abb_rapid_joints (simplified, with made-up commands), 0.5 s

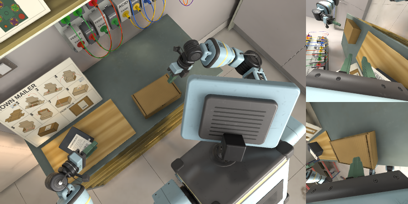R joints 106 35 -55 101 94 -88 -113, 533 -92 128, 3 53 -85, -8 -84 -53, 0. L joints 58 59 6 94 -62 92 -144, 495 382 151, 24 -86 -46, -12 44 -89, 30. Torso joints 324. Base. Camera 219 204 1165, 26 -15 -95, -61 -79 -4
T_ROB_R: MoveAbsJ [105.8,35.1,-54.7,100.5,94.2,-87.8,-113.2], v10, fine, tool0;
T_ROB_R: g_MoveTo 0.0;
T_ROB_L: MoveAbsJ [57.9,58.8,5.7,94.2,-62.1,92.1,-144.4], v10, fine, tool0;
T_ROB_L: g_MoveTo 29.7;
Set_torso [323.7];
Set_base [0.0,0.0,0.0];

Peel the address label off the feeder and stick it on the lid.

T_ROB_R: g_MoveTo 0.2;
T_ROB_L: MoveAbsJ [50.2,61.6,14.9,78.2,-61.2,97.1,-157.3], v300, fine, tool0;
